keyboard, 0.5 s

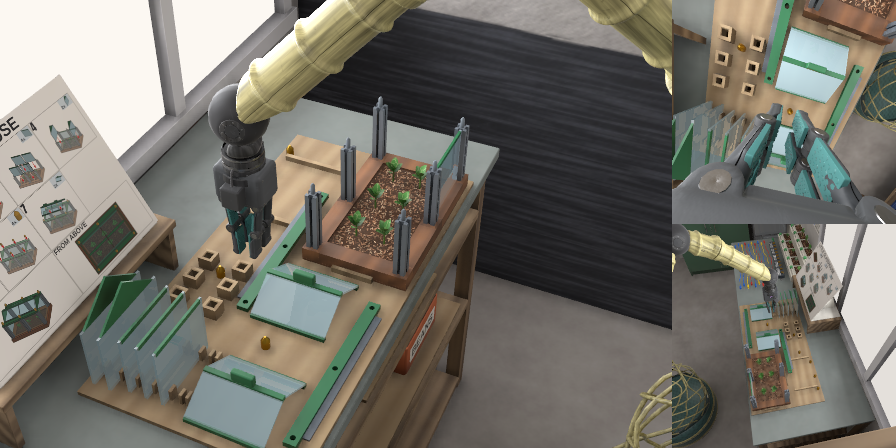R -139 975 1108, 1 100 0, 90 -1 -43, 16. Camera 1188, 0 65 76, 100 1 0

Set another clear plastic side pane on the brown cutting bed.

> a86 f16 s81
